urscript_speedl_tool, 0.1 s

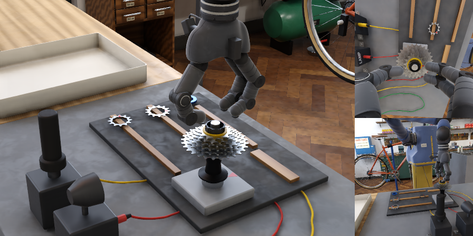R 69 460 866, 0 100 0, 82 0 57, 45, tips 0 -34 159, 15 33 160, -15 33 160. Camera 630, 0 47 88, 100 -1 0

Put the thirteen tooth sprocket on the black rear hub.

speedl(in_tool([0.006, -0.003, -0.047, 0.00, 0.00, 0.00]), a=5)
rq_move(179)
set_thumb([0.000, 0.000, 0.000])
set_index([0.000, 0.000, 0.000])
set_middle([0.000, 0.000, 0.000])
